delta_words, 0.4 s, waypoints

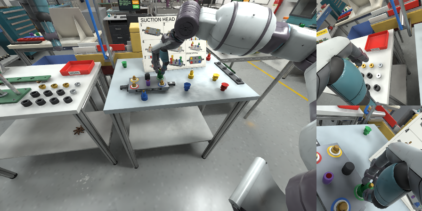R 12 297 559, 0 100 0, -61 0 79, 7, tips 20 43 152, 34 71 155, 9 71 154. L -332 110 410, 0 100 0, 62 0 -78, 119, tips 22 14 152, 30 -130 154, 6 -130 154. Base. Camera 375, 0 71 71, 100 0 0

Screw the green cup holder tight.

R left 1 down 1 near 1 cw 43 close 7t503514495i498490497m500494497 L right 0 B500500500
